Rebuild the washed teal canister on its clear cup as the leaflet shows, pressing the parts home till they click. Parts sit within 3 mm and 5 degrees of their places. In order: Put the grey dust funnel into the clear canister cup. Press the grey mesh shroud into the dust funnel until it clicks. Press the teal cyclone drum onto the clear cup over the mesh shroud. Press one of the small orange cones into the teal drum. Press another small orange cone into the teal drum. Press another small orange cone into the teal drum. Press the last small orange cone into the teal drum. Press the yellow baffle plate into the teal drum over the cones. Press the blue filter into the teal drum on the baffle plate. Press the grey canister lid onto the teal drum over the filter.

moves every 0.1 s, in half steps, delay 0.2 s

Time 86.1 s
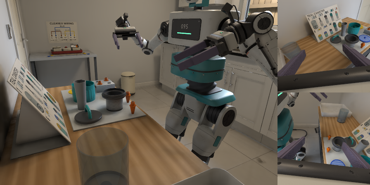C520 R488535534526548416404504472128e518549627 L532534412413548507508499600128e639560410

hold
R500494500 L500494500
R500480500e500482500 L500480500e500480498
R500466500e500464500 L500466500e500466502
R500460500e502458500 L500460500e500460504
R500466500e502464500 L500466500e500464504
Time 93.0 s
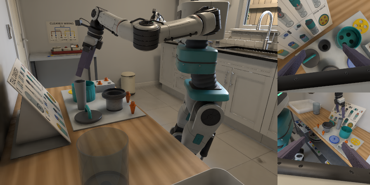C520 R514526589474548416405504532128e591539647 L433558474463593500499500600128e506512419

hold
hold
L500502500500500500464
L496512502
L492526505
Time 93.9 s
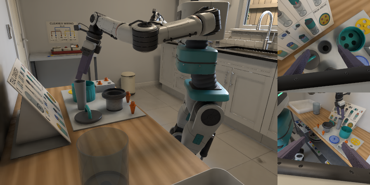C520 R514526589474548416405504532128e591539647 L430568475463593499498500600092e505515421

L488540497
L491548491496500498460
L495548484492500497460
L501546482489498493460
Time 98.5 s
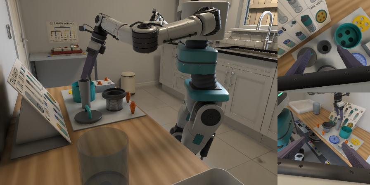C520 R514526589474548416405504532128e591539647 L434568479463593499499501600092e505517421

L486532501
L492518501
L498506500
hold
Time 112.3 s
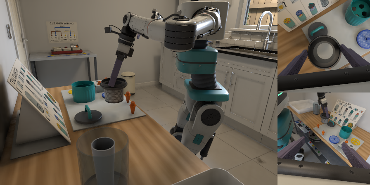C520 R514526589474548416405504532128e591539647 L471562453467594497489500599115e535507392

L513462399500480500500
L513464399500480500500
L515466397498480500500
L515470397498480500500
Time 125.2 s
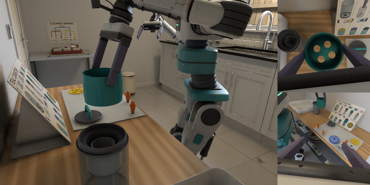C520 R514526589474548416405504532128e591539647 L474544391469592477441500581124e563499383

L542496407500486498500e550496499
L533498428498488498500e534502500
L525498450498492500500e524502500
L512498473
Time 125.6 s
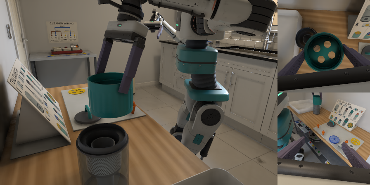C520 R514526588474548416405504532128e591539647 L482544374472593475435501576124e574498383

L503498492500498500500
hold
hold
L495500478
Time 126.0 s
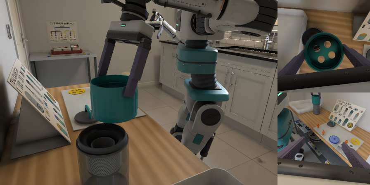C520 R514526589474548416405504532128e591539647 L483543371472592474433501574124e575498383

L489500453
L483500427
L480502413
L483508423
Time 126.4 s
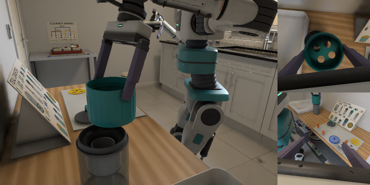C520 R514526589474548416405504532128e591539647 L481544359472593475433500574124e573498383

L486516447
L494526474
L499536492
L502538500
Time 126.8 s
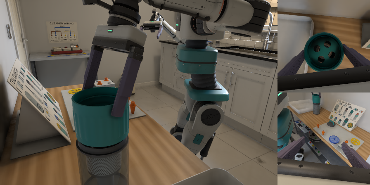C520 R514526589474548416405504532128e591539647 L478549349472593474433501574124e569498383

L500536500
L500534500
hold
hold
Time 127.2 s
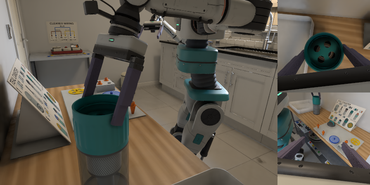C520 R514526589474548416405504532128e591539647 L479550349471592473433500574124e570498383

hold
L500518502502500496510
L500504502
L500500502
hold
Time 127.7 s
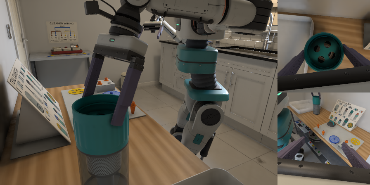C520 R514526589474548416405504532128e591539647 L478550349471592473433500574124e570498383

hold
hold
hold
hold
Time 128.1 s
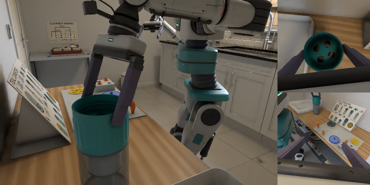C520 R514526589474548416405504532128e591539647 L478550349472592474433501574128e570498383

L500476500
L500452504500502500460
L504442526500510500460
L506448552500518498460
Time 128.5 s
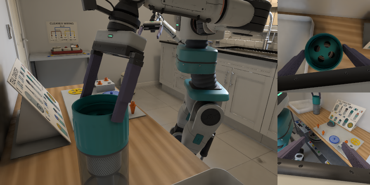C520 R514526589474548416405504532128e591539647 L479544350472592474434501575128e569498383

L509468576500526498500
L510490588500532496460e520504499
L512502591502536496460
L510506594502538496460
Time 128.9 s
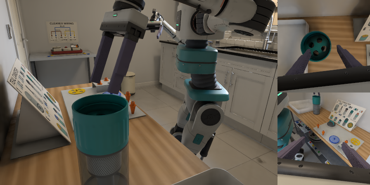C520 R514526589474548416405504532128e591539647 L480538367468593480451502587086e573498383

L512506593502538496467
L512506595502536496500
L512508593502536496500
L512508593500538496500
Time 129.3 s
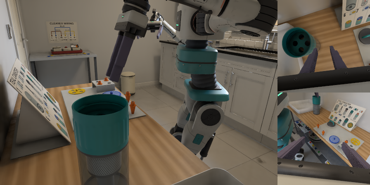C520 R514526589474548416405504532128e591539647 L483539384466593488474503597043e576497383

L512510593500538496500
L512512593502536496500
L512514591502536496500e482510497
L512514591502536496500e478508499
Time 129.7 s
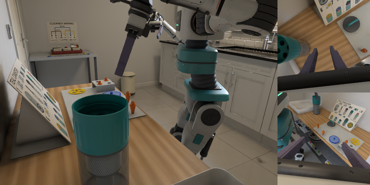C520 R514526589474548416405504532128e591539647 L485541405467594496502504600043e576497383

L512516591502538496500
L514522591500538496500
L514526587500536496500
L514532585502536496500
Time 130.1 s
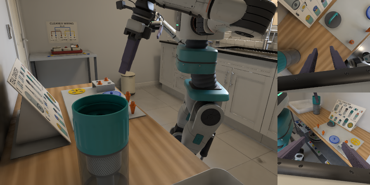C520 R514526589474548416405504532128e591539647 L488545424470595505529504595043e571498383

L514540581502536496500
L513550577502536496500
L511560567500538496500
L510568559500538496500
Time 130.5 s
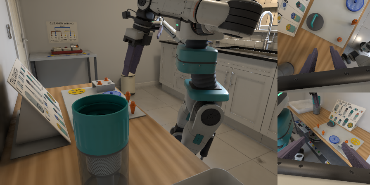C520 R514526589474548416405504532128e591539647 L491553442475596513554503584043e562499383

L512572555502536498500
L512574551502536498500
L509576543500536498500
L507576538500534498500
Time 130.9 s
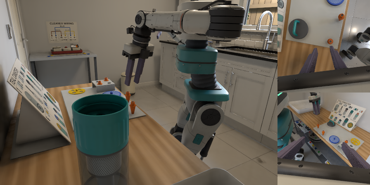C520 R514526589474548416405504532128e591539647 L494571456483597519578501563043e554503385

L506562526500526498500
L505544516500518498500
L503522508500510500500
hold
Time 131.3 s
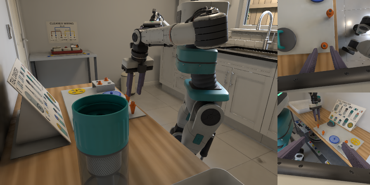C520 R514526589474548416405504532128e591539647 L495583461488597521587500549043e547507387

L500500500
hold
hold
L496510500
L494522502e490500503
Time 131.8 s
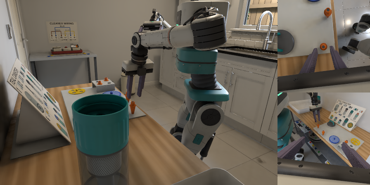C520 R514526589474548416405504532128e591539647 L495584461488597522588500547043e547508387

L494534506
L495536508
L496534506
L496524504
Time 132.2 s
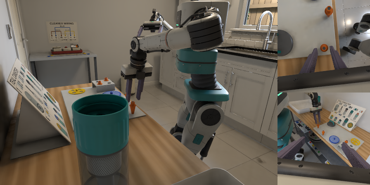C520 R514526589474548416405504532128e591539647 L493591462488597522588500547043e544509388

L498512502
L500504502
hold
L502500500500500500460
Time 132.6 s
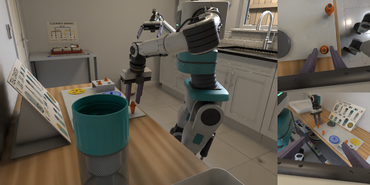C520 R514526589474548416405504532128e591539647 L493593463488597522588500548043e543510389

L500500500500500500460
L500500500500500500460
L500500500500500500470
hold
hold
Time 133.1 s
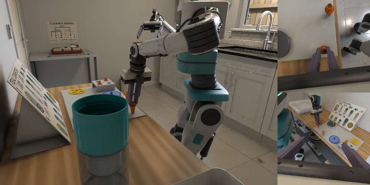C520 R514526589474548416405504532128e591539647 L493593463488597522588500548019e543510389

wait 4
L500476500
L500450498
L498424494
L497408488
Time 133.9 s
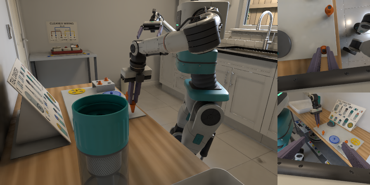C520 R514526589474548416405504532128e591539647 L493586462488597522588500548018e544509388

L494402476500492498500
L492402464500482498500
L489408451500474498500
L488414441500470500500
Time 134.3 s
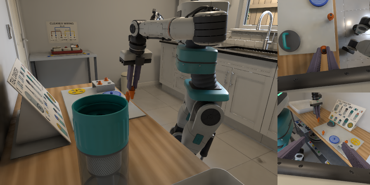C520 R514526589474548416405504532128e591539647 L492565456486597521583500555018e549504386

L485420431500468500500
L485428425500468500500
L482436417498470500500
L482442411498470498500
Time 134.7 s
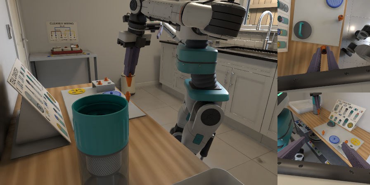C520 R514526589474548416405504532128e591539647 L489550443482597518570500571018e557500384

L482450407500470498500
L480456405500470500500
L479462401498468502500
L481468399498468500500
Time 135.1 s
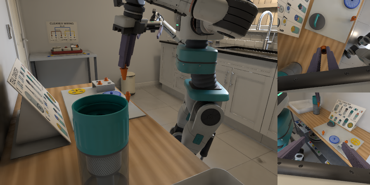C520 R514526589474548416405504532128e591539647 L485538423479597514552499585018e562499383

L481472397498470500500
L479476397498470500500
L479480395496470500500
L481484395496470500500
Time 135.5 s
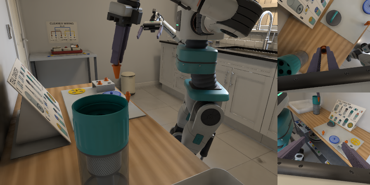C520 R514526589474548416405504532128e591539647 L481532401477597509531499595018e563498383

L479486395498468500500
L479490395498468500500
L479492393498470502500
L481494393496470502500
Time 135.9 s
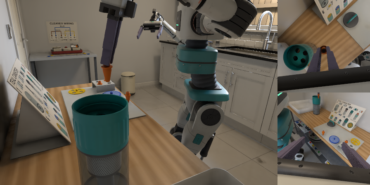C520 R514526589474548416405504532128e591539647 L477528378476597503508499600018e559498384

Re500502500 L479494395496470500500e457492509
L477496399496470500500
L482496417496476500500
L488500443496484500500
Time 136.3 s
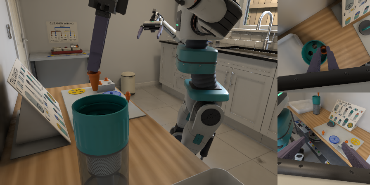C520 R514526589474548416405504532128e591539647 L473527354476597497484499599018e549497386

L492500470
L495500490496496500500
hold
hold
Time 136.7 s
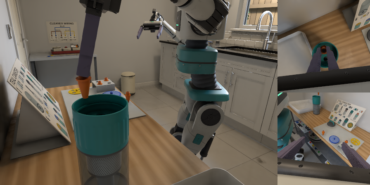C520 R514526589474548416405504532128e591539647 L472527348476597494478501598018e545496388

L500518500
L502540500
L502562500
L500576502
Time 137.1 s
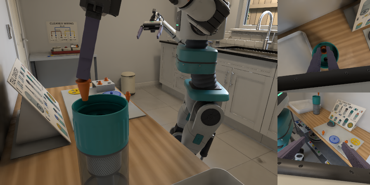C520 R514526589474548416405504532128e591539647 L472533348476597494478501598018e547497387

L500574500
L502564500
L502552500
L500546500
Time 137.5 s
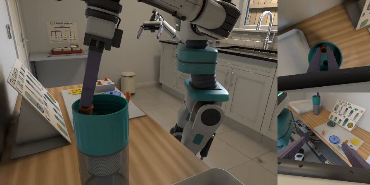C520 R514526589474548416405504532128e591539647 L472547348476597494478501598018e553500385

L500540500
L500532500
L500530498
hold
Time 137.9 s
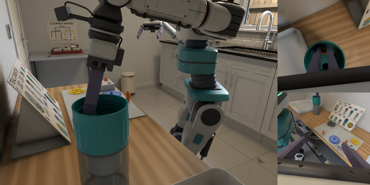C520 R514526589474548416405504532128e591539647 L472553348474596494478501598018e555501384

hold
L502516498502500494510
L502502498502500496508
L500500498
L500500500500500498500
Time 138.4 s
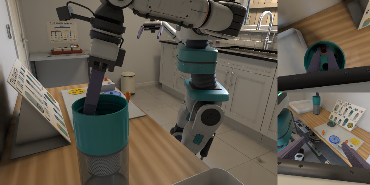C520 R514526589474548416405505532128e591539647 L472553348475597494478500598022e555501384

hold
hold
hold
hold
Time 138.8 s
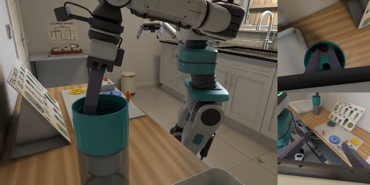C520 R514526589474548416405504532128e591539647 L472553348476597494478500598026e555501385

L500474500
L500448502500500500516
L501424514
L502416530500502500500
L504442564500506500500
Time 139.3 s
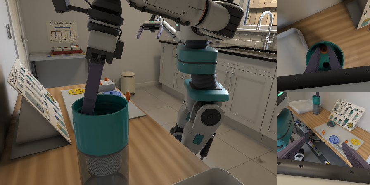C520 R514526589474548416405504532128e591539647 L472543349476597494478500598026e553500385

L509480596500510500500
L513500609500510498500
L514502611500510498500
L510504614502510500500
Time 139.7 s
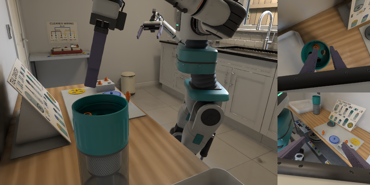C520 R514526589474548416405504532128e591539647 L473535364475597495483501599042e558499384

L510506616504510500500
L512510613504512500500
L512514611502512500500
L512518613502510498500
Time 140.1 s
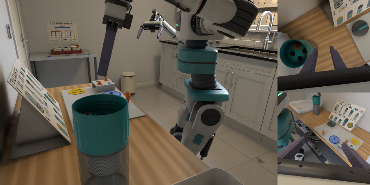C520 R514526589474548416405504532128e591539647 L476536391474597496492501600042e562499383

L512522613502510498500
L512528611504510500500
L511530609504512500500
L511534607502512500500
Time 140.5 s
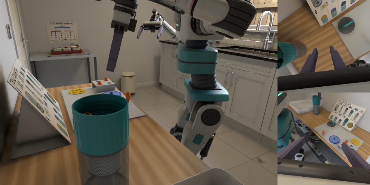C520 R514526589474548416405504532128e591539647 L478540412475597498498502600042e559499384

Re502500500 L509538606502510500500e455504509
L509540606502510500500
L511538603502512500500
L511540603502512500500
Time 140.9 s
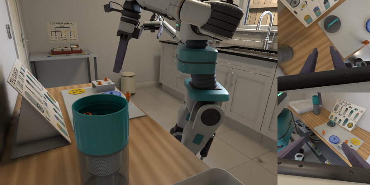C520 R514526589474548416405504532128e591539647 L480547436474597501506501600042e549501386

L509540604502510500500
L511540603500510500500
L511540603500510500500e419518546
L511540603502510500500
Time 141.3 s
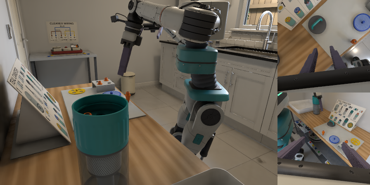C520 R514526589474548416405504532128e591539647 L482556458475597503514501599042e533505393

L511538603502510500500
L511540603502510500500
L509544600502510500500
L508558584500512500500
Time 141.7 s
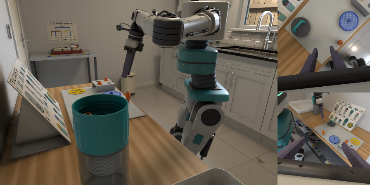C520 R514526589474549416405504532128e591539648 L485565481475597505521501598042e515510407

L508572560500510502500
L504568532502508502500
L501554508502506500500
L500530500
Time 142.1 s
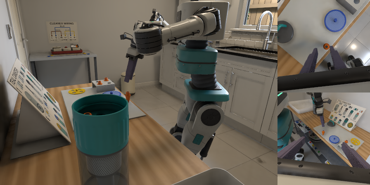C520 R514526589474548416405504532128e591539648 L486578497475597506528501596042e508519418

L500510498
hold
hold
L498510500
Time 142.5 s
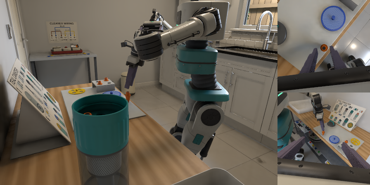C520 R514526589474548416405504532128e591539648 L486584497475597507530500595042e509521417

L494524502
L492534505e500508504
L490536505
L490532503
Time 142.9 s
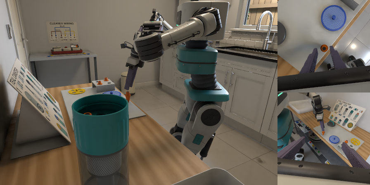C520 R514526589474548416405504532128e591539647 L486587497476597507530500595042e509522418

L494524500
L496512500
L498504500
hold
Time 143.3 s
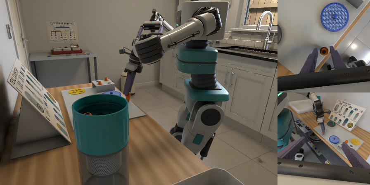C520 R514526589474548416405504532128e591539647 L484593498476597507530500595042e509524419

L500500500500500500460
L500500500500500500460
L500500500500500500460
hold
L500500500500500500462
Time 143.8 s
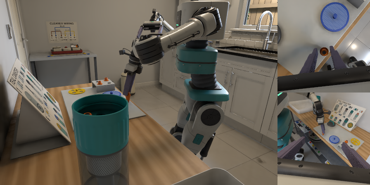C520 R514526589474548416405504532128e591539647 L484594498475597507530500595027e509524419

hold
hold
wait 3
L500476500
L500452496
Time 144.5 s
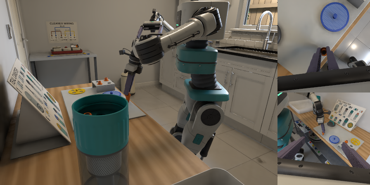C520 R514526589474548416405504532128e591539647 L484594498475597507530500595018e509524419

L501428484
L500414468500498500500
L500414448500494500500
L501424432500490500500
